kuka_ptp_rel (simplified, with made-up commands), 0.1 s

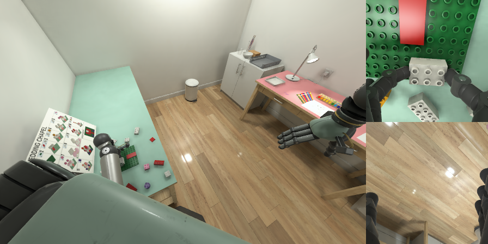R joints -39 134 40 111 -70 27 55, 491 -317 399, 0 0 -100, 0 100 0, 126, tips 0 -75 145, 23 74 147, 0 74 147, -23 74 147. L joints -4 -2 47 104 12 -100 -12, 300 519 41, 0 0 -100, -69 -73 0, 41, tips 0 31 144, 23 -79 145, 0 -28 146, -23 -79 145. Torso joints 856. Base. Head 20 49. Camera 127 27 799, 62 22 -75, 34 -94 0

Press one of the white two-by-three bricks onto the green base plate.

L: PTP_REL {A1 0.07, A2 -0.08, A3 0.07, A4 -0.46, A5 -0.02, A6 0.47, A7 -0.07}
L: GRIP(26.3)
